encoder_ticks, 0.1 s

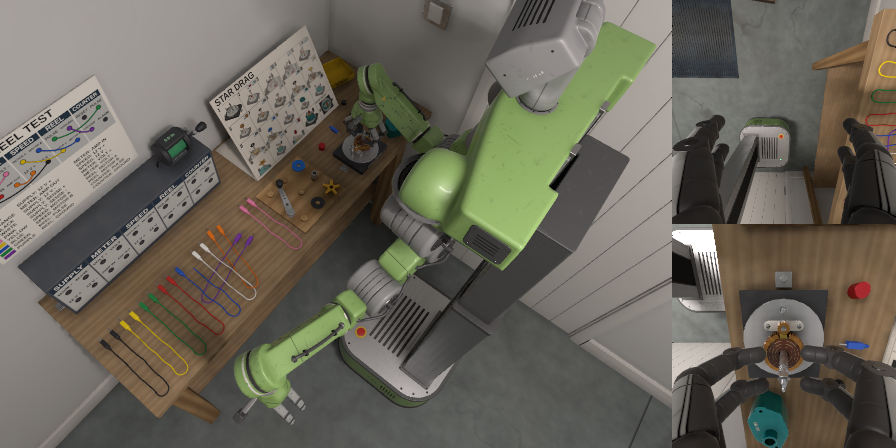R joints 3 4 11 98 121 147 116, 464 -219 75, 0 0 -100, 100 3 0, 33, tips 18 -25 130, 18 24 131, -18 24 131, -18 -24 131. L joints 80 -25 79 62 114 156 -146, 151 567 190, 1 -1 -100, 100 0 1, 126, tips 18 74 147, 18 -74 147, -18 -74 147, -18 74 147. Torso joints 800. Base. Camera -26 639 1309, 26 -39 -88, -79 -62 4
2087,2089,2172,3161,3424,3720,3366,33,18,-25,130,18,24,131,-18,24,131,-18,-24,131,2954,1762,2942,2754,3344,3820,386,126,18,74,147,18,-74,147,-18,-74,147,-18,74,147,800,0,0,2048

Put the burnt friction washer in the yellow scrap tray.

2084,2099,2131,3154,3480,3641,3440,33,18,-25,130,18,24,131,-18,24,131,-18,-24,131,2955,1761,2942,2754,3344,3820,386,126,18,74,147,18,-74,147,-18,-74,147,-18,74,147,801,0,0,2048
